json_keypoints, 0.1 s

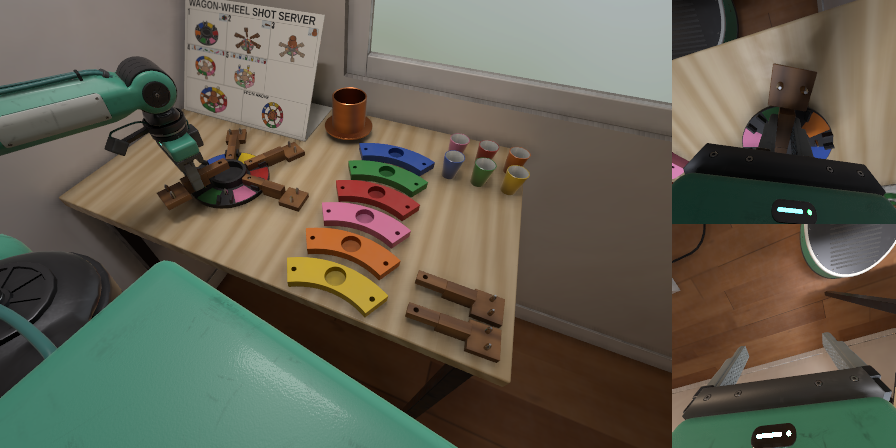R 336 -469 969, 0 0 -100, 0 100 0, 110. L 378 557 865, 1 -1 -100, 29 96 0, 19. Base. Head 32 50. Camera 117 41 1316, 54 33 -77, 52 -85 0
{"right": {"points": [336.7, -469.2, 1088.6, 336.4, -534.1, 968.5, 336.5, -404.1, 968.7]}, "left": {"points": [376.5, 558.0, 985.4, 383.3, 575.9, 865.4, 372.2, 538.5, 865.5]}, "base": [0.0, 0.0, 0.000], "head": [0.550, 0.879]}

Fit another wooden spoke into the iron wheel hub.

{"right": {"points": [336.7, -469.4, 1088.7, 336.5, -534.3, 968.6, 336.5, -404.3, 968.7]}, "left": {"points": [366.6, 580.0, 985.5, 371.3, 588.4, 865.5, 364.1, 569.8, 865.6]}}
